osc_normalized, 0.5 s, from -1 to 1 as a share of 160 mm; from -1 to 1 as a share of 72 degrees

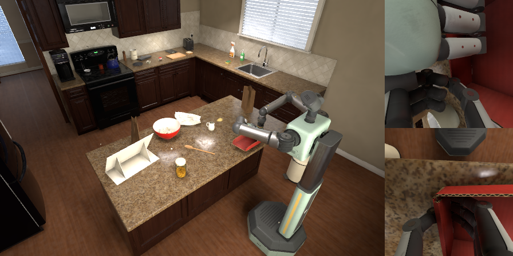R 480 -110 937, 0 -1 -100, -9 100 -1, 9, tips 0 -16 145, 23 10 145, 0 10 145, -23 11 145. L 559 -113 981, -11 -70 -70, 13 69 -71, 0, tips 0 -9 141, 23 -11 108, 0 -11 108, -23 -11 108. Base. Camera -435 1450 2303, 63 -51 -59, -63 -78 0

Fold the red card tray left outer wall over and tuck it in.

[0.000, 0.000, 0.000, 0.000, 0.000, 0.000, 1.00, 0.000, 0.000, 0.000, 0.000, -0.001, -0.010, 0.000, 0.006, 0.007, 0.000, -0.009, -0.002, -0.001, 0.007, -0.011, 0.000, 0.000, 0.000, 0.56, 0.000, 0.030, -0.001, 0.000, 0.000, 0.000, 0.000, 0.000, 0.000, 0.000, 0.000, 0.000, 0.000, 0.000, 0.000]
